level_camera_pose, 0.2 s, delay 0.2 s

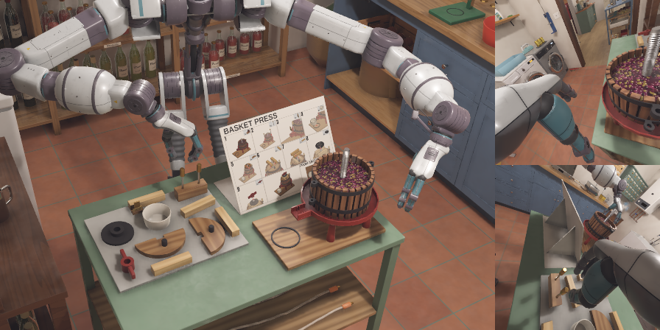R -177 1252 1630, 1 100 -1, 100 -1 -6, 37, tips 22 30 153, 30 87 154, 6 87 154. L 531 1245 1464, -14 99 7, 41 0 91, 119, tips 21 14 152, 30 -130 154, 6 -130 154. Base. Camera 1449, 2 62 78, 100 -3 0
R456813657501600499600499494037t500500500i500500500m500500500 L633811616486599507541500591119t500500500i500500500m500500500 B500500500

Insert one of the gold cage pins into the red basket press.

R456818658500600500600500495037 L635817618479596518558497581119
